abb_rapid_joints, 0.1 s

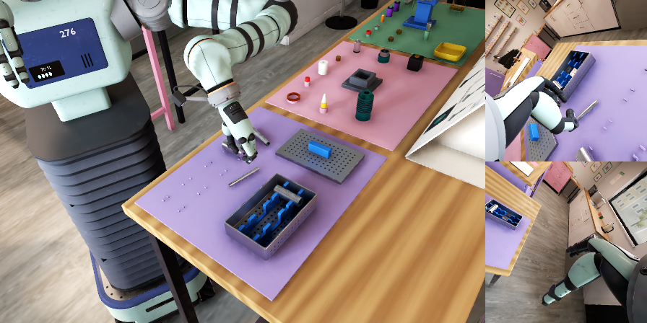R joints 137 56 -78 113 -117 108 -128, 403 -38 321, 0 0 -100, 100 0 0, 81, tips 13 -10 103, 18 89 104, 3 89 105. L joints 53 73 -40 127 82 -104 106, 484 265 58, 0 0 -100, -98 -20 0, 9, tips 14 -23 90, 15 -54 91, 5 -36 62. Torso joints 229. Base. Camera 1023 58 571, -69 27 -67, 43 90 -8
T_ROB_R: MoveAbsJ [136.7,56.4,-78.2,113.1,-116.5,108.5,-127.7], vmax, fine, tool0;
T_ROB_R: g_MoveTo 80.6;
T_ROB_R: Set_thumb [12.6,-10.2,103.3];
T_ROB_R: Set_index [17.8,89.0,104.3];
T_ROB_R: Set_middle [3.4,89.4,105.3];
T_ROB_L: MoveAbsJ [53.0,73.0,-40.1,126.8,81.9,-104.2,105.7], vmax, fine, tool0;
T_ROB_L: g_MoveTo 8.9;
T_ROB_L: Set_thumb [14.4,-23.5,89.9];
T_ROB_L: Set_index [14.7,-53.7,90.9];
T_ROB_L: Set_middle [5.2,-36.2,61.8];
Set_torso [229.2];
Set_base [0.0,0.0,0.0];

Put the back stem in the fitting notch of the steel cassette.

T_ROB_L: MoveAbsJ [52.4,73.0,-40.2,126.9,81.3,-103.7,105.5], vmax, fine, tool0;
T_ROB_L: g_MoveTo 10.2;
T_ROB_L: Set_thumb [14.3,-23.2,90.9];
T_ROB_L: Set_index [13.9,-55.7,91.6];
T_ROB_L: Set_middle [5.2,-36.5,62.4];
